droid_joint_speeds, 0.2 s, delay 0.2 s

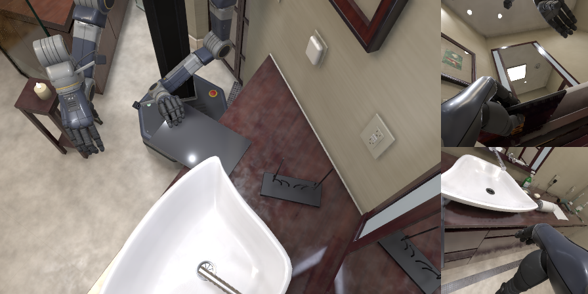R joints 29 56 -16 106 32 -115 9, 513 -254 1021, 7 9 -99, 99 7 7, 96, tips 15 -12 123, 21 106 124, 4 106 125, -13 107 122, -28 104 102. L joints -73 10 10 62 -128 -90 114, 428 -50 846, 97 21 -6, -5 -4 -100, 1, tips 16 -36 124, 24 -51 126, 4 -53 125, -12 -54 121, -28 -52 110. Torso joints 497. Camera 1040 -12 1873, -43 9 -90, 20 98 0

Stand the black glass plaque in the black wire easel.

[0.00, 0.00, 0.00, 0.00, 0.00, 0.00, 0.00, 0.00, 0.000, 0.000, 0.000, 0.000, 0.000, 0.000, 0.000, 0.000, 0.000, 0.000, 0.000, 0.000, 0.000, 0.000, 0.000, -0.11, 0.18, -0.03, 0.84, 0.67, 0.15, -0.73, 1.00, 0.000, 0.000, 0.000, 0.000, 0.000, 0.000, 0.001, -0.007, 0.002, 0.000, 0.000, 0.000, 0.007, 0.005, -0.001, 0.000]
